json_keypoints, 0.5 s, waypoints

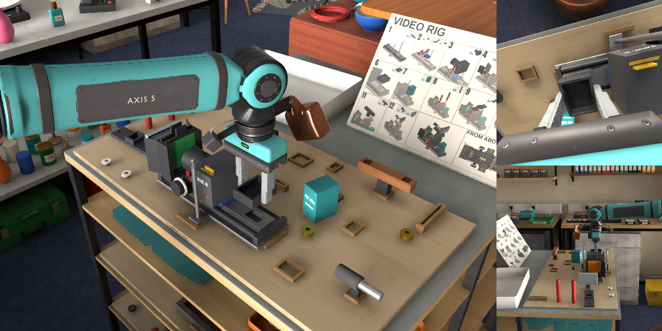R 499 -301 107, 0 0 -100, 30 95 0, 49. Base. Camera -151 -637 665, 73 39 -57, 47 -88 -1
{"arm": {"points": [498.7, -300.9, 227.3, 488.5, -333.8, 107.2, 509.2, -267.5, 107.4]}, "base": [0.0, 0.0, 0.000]}

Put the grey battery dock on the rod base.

{"arm": {"points": [498.1, -301.2, 193.7, 489.7, -329.5, 73.7, 507.4, -272.7, 73.8]}, "base": [0.3, -1.1, 0.000]}
